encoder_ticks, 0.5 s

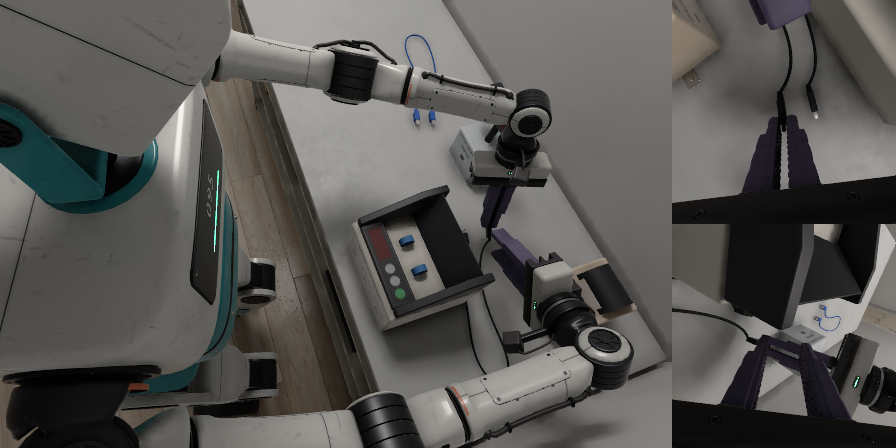R joints 59 3 -26 41 78 -85 0, 605 33 139, -5 82 -57, -23 55 81, 36. L joints 66 12 -49 43 64 -83 100, 639 119 60, 8 -31 -95, -98 16 -13, 8. Torso joints 349. Base. Camera 241 -201 797, 9 40 -91, 99 -8 6
2722,2079,1752,2515,2932,1084,2052,36,2793,2186,1485,2541,2773,1101,3189,8,349,0,0,2048

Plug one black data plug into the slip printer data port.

2721,2079,1752,2521,2931,1084,2058,36,2778,2236,1501,2601,2867,1116,2950,0,348,0,0,2048
